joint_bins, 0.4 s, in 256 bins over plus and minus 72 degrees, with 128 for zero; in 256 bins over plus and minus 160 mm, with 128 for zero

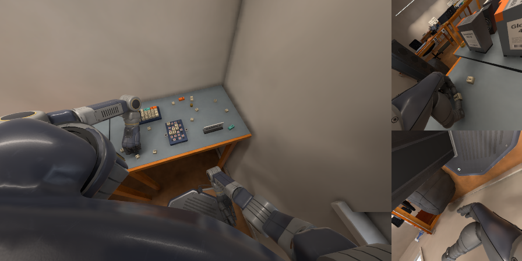R joints -29 20 -37 24 28 -109 8, 108 -149 656, -73 -62 27, -19 -19 -96, 96, tips 15 -12 123, 21 106 124, 4 106 125, -13 107 122, -28 104 102. L joints 79 73 -116 83 90 -100 -158, 252 411 801, -6 -1 -100, 97 23 -6, 6, tips 18 -31 106, 18 -59 108, 6 -43 73, -10 -40 65, -22 -39 58. Torso joints 592. Base. Camera 96 25 1438, 49 18 -86, 34 -94 0

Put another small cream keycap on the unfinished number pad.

128 128 128 127 128 128 128 255 128 128 128 128 128 128 128 128 128 128 128 128 128 128 128 129 126 137 126 140 127 149 0 128 127 128 128 129 129 128 128 126 128 128 126 128 128 126 128 128 128 128
